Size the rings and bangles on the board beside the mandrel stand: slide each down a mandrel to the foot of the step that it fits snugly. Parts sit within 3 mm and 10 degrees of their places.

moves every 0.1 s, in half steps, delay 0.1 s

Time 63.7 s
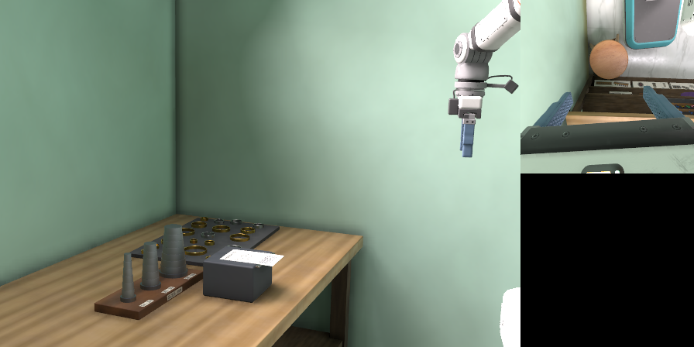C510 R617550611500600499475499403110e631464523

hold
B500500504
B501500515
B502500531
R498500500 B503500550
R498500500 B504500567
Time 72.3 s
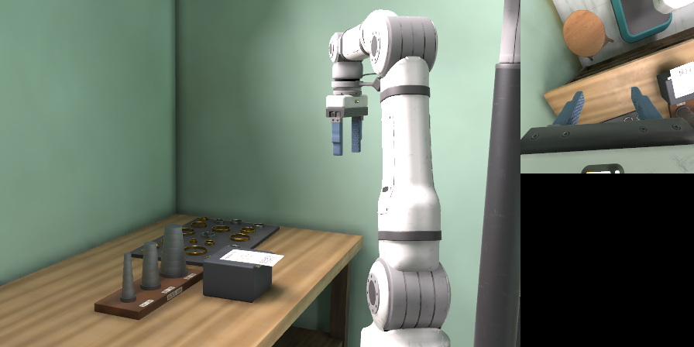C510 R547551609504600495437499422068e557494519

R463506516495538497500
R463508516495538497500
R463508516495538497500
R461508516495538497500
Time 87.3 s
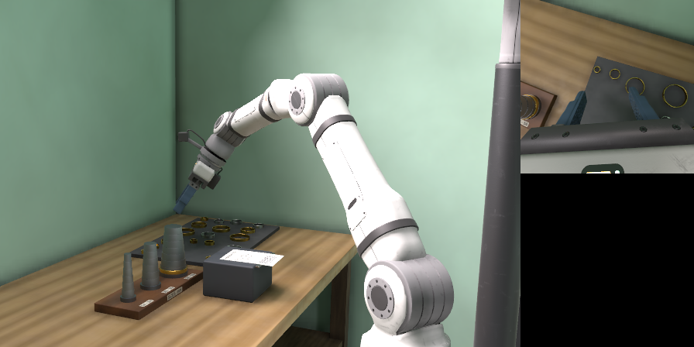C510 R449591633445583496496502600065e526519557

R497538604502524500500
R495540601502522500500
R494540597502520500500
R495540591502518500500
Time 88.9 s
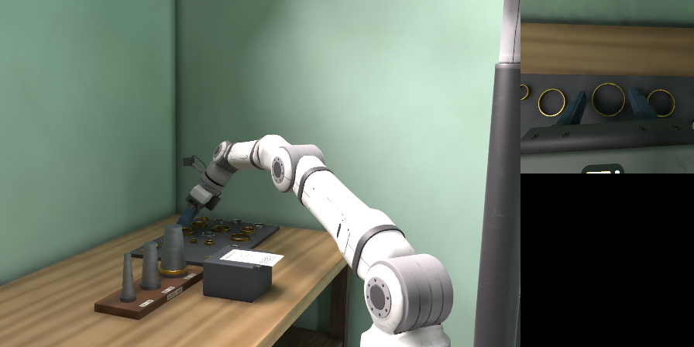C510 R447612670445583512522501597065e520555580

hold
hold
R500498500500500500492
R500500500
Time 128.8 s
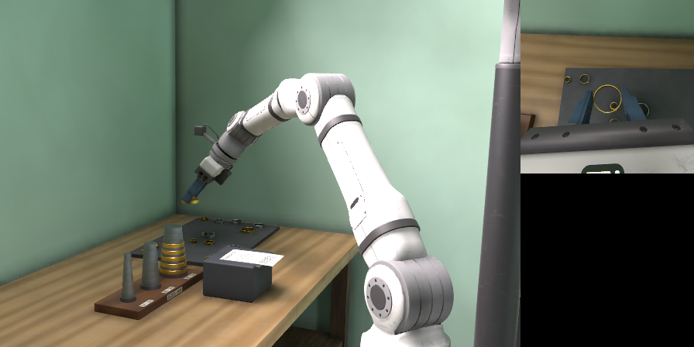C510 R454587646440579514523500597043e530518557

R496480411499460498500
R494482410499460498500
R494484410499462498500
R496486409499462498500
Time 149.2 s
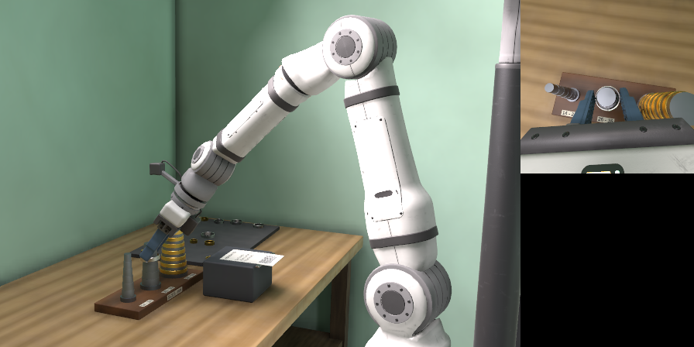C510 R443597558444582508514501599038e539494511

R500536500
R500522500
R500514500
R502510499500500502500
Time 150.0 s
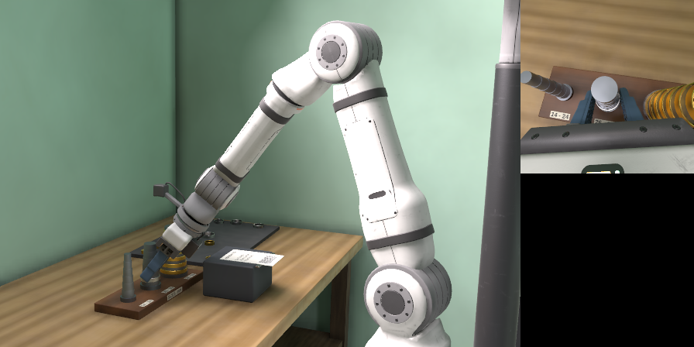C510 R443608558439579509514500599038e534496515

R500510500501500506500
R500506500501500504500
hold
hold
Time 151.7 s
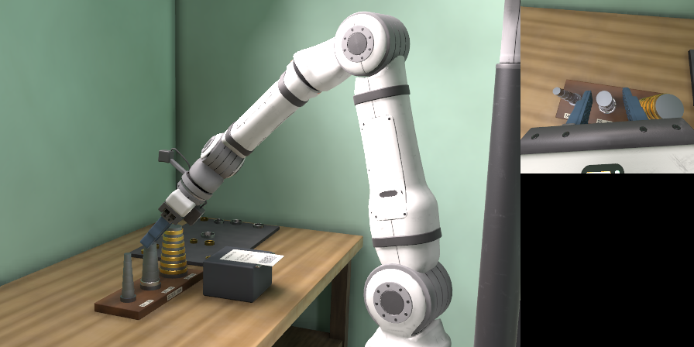C510 R444588560436576509514501599046e544493508

R520464601
R522480608
R524488610
R522492610
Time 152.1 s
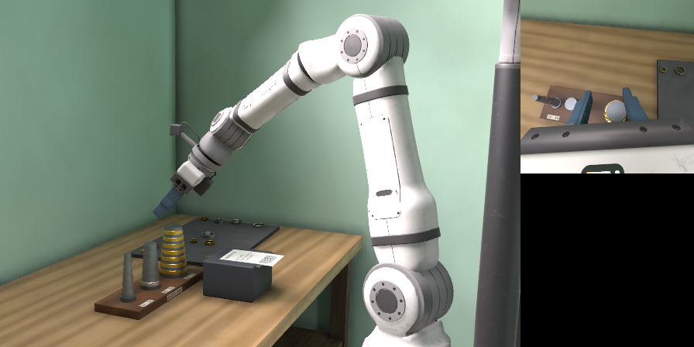C510 R447579580436577508514501599046e543494514

R522500610
R522504610
R524510610
R524516610
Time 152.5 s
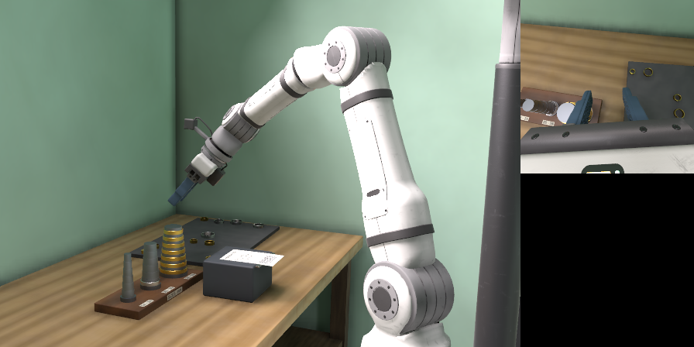C510 R452578603436577508514501599046e539498527

R522522608
R522526608
R521532605
R521538603
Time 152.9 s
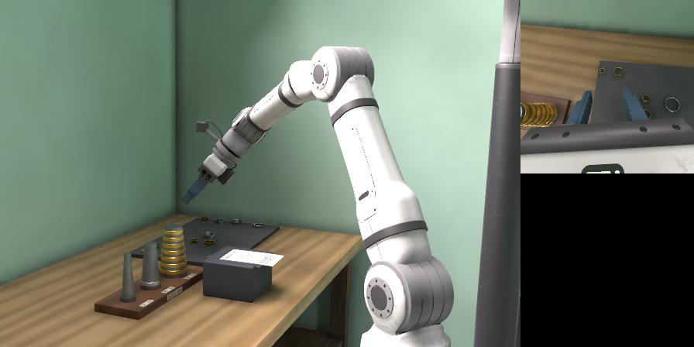C510 R456583626436577508514501599046e535507544

R520544599
R521552597
R520558593
R517564586
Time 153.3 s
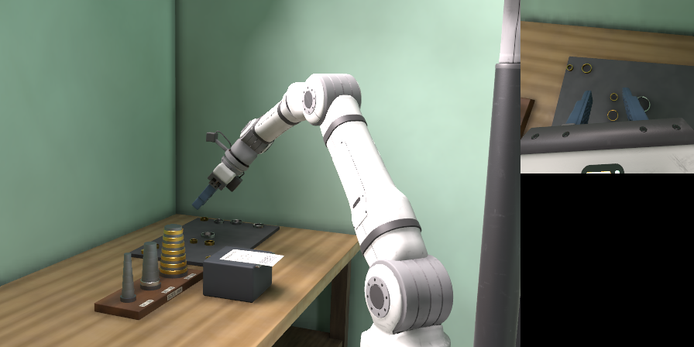C510 R460592647436577508514501599046e533520561

R515558569
R512546548
R506528528
hold
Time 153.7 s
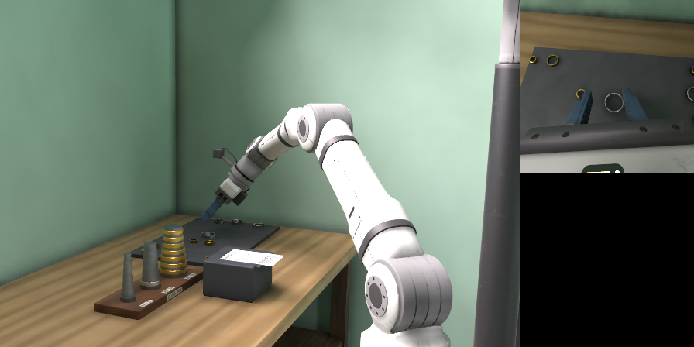C510 R463604662436577508514501599046e532534573

hold
hold
hold
R502518500
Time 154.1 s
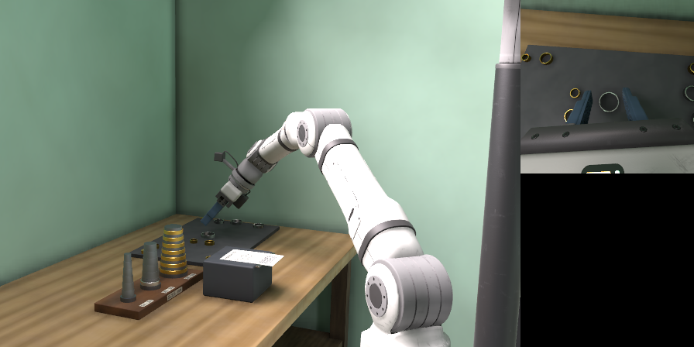C510 R463605663436577508514501599046e532535574

R502536500
R502544500
R500538500
R500522498
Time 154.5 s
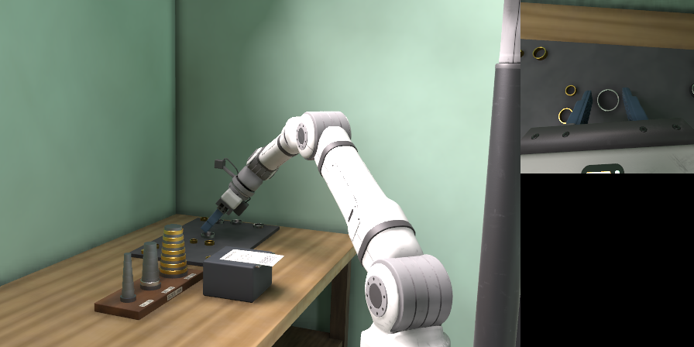C510 R463611663436577508514501599046e532537575

hold
hold
R500498500500500500492
hold
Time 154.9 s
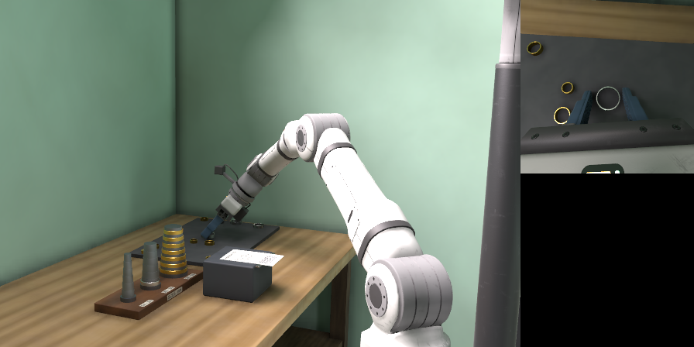C510 R463614663436576509514501599046e532538576

hold
R500500500500500500492
R500500500500500500492
hold
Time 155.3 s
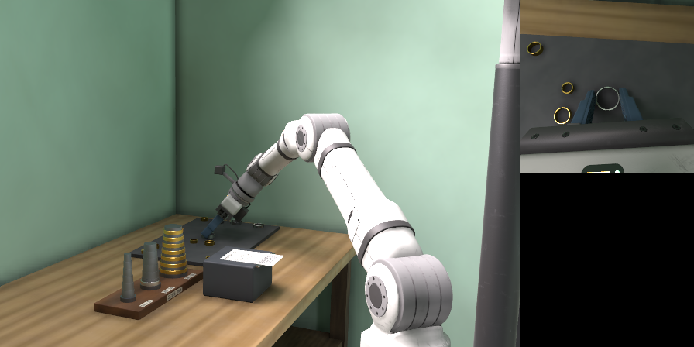C510 R463614663436576508514501599036e532538576

hold
R500500500500500500492
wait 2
R500482500
R499460498
R498430489
R497414479
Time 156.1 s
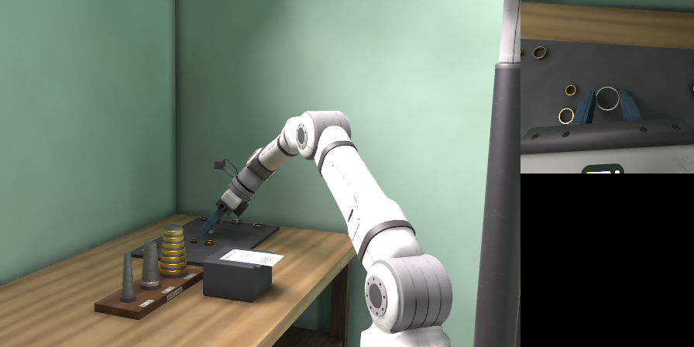C510 R463610663436576509514501599036e532537575

R494408464500500498500
R489412450
R486422435499500498500
R485434423499500498500
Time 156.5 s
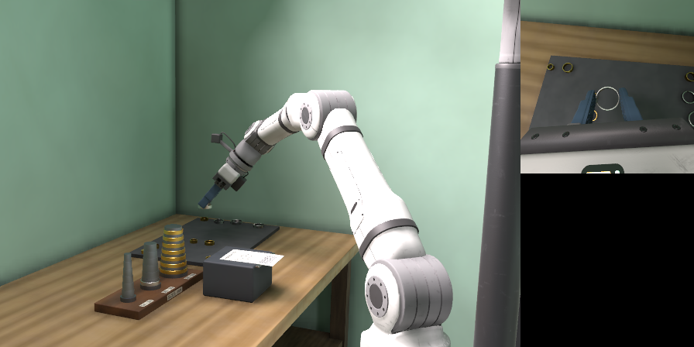C510 R462592656437577509514500599036e533526567

R483446414
R480456407499498498500
R479470403499498496500
R480478399
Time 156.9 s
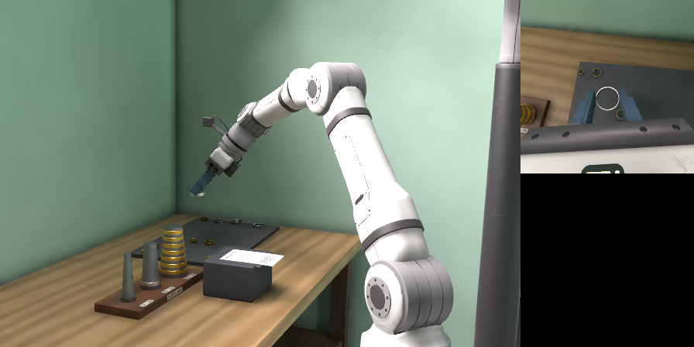C510 R458580636438578508514501599036e534512552

R480484399499500498500
R480490399499500498500
R478496399499500496500
R479498397
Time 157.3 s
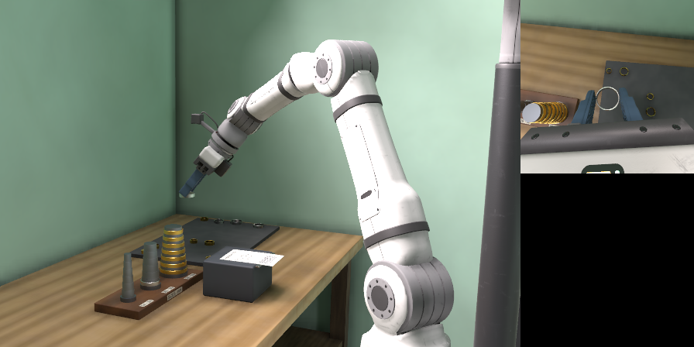C510 R454577615440579508514500599036e536503537

R479502397499500498500
R478508399499500498500
R478510399
R478512399499498498500
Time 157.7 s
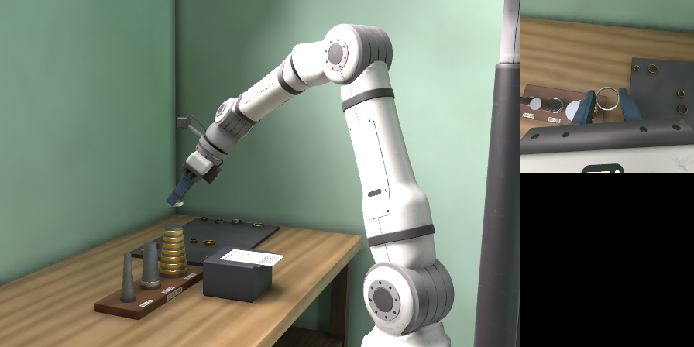C510 R450578593441581509515500599036e539497523

R480512399499498498500
R480514399499500498500
R481514403499500498500
R482514410
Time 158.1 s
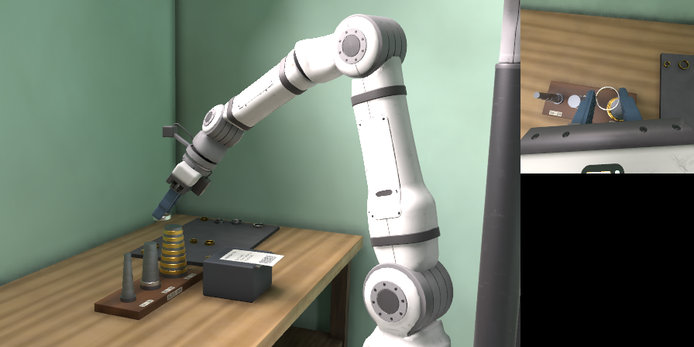C510 R446581572443582508515500599036e543494512

R485514431
R490510453
R495504476
hold
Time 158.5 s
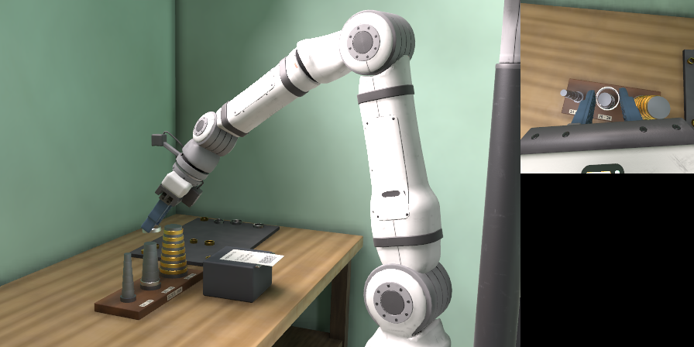C510 R444584559443582508515501599036e545493507

hold
R500500500500500498500
R500500500
hold
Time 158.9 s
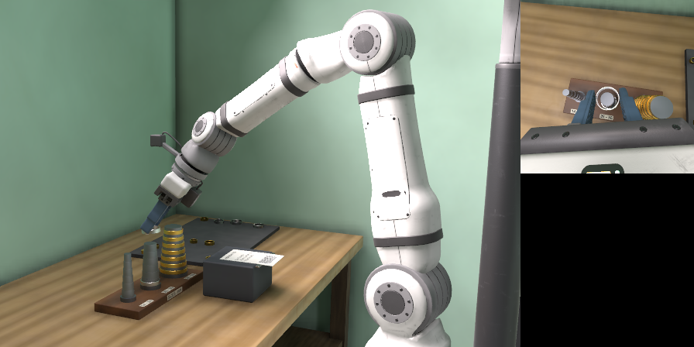C510 R444584558444582508514501599036e545493507

R500502500
R498512500
R497528497
R497546497
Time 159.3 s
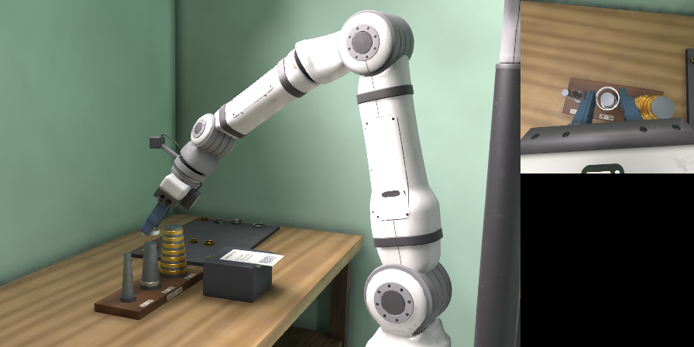C510 R444584558444582508514500599036e544493507

R498558500
R500560500
R502554500
R502542500
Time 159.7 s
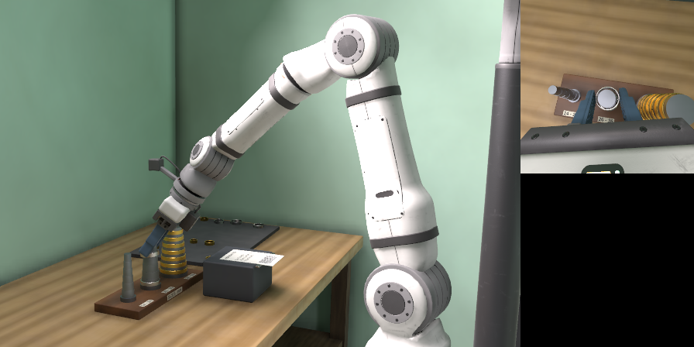C510 R443597558444582508514501599036e539494510

R500532500
R500520500
R500514500500500502500
R500510498499500504500
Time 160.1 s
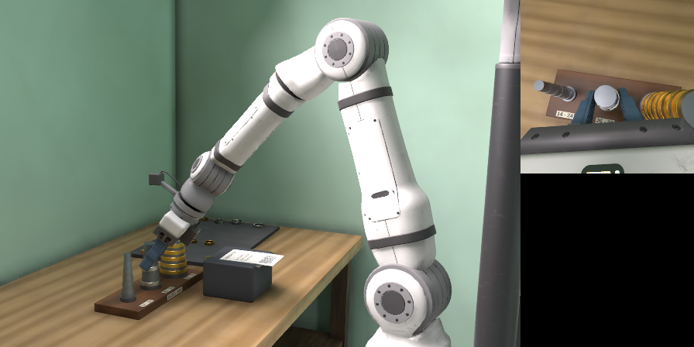C510 R443603558444582508514501599036e536495513

R502508499501500506500
R502508500502500509500
R500510500502500509500
R500510500502500509500
